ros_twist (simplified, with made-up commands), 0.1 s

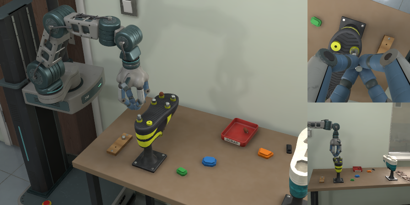R 521 -208 276, 0 1 -100, -84 55 0, 6, tips 0 -12 156, 13 0 157, 0 13 157, -13 0 157. Base. Camera 1162 -1353 1157, -37 74 -56, 91 41 -5

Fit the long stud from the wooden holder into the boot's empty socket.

twist: {linear: {x: 0.131, y: 0.004, z: -0.095}, angular: {x: 0.03, y: 0.00, z: 0.16}}
gripper: {position: 0.000}
thumb: {thumb_x: 0.000, thumb_y: 0.000, thumb_z: 0.000}
index: {index_x: 0.000, index_y: 0.000, index_z: 0.000}
middle: {middle_x: 0.000, middle_y: 0.000, middle_z: 0.000}
ring: {ring_x: 0.000, ring_y: 0.000, ring_z: 0.000}
cmd_vel: {linear: {x: 0.000, y: 0.000}, angular: {z: 0.00}}
